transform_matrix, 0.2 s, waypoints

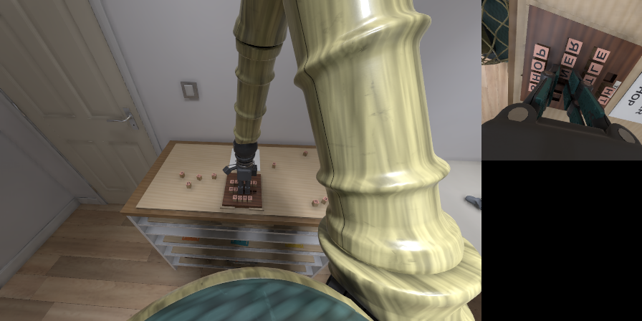R 547 -217 58, 0 1 -100, 90 -43 -1, 19. Head -22 41. Camera 128 -32 620, 70 -28 -66, -37 -93 0
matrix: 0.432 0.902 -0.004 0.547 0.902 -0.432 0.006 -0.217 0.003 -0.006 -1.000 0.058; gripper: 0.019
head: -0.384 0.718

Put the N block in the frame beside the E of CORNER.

matrix: 0.421 0.907 -0.008 0.547 0.907 -0.421 0.011 -0.217 0.007 -0.012 -1.000 0.055; gripper: 0.030
head: -0.381 0.718
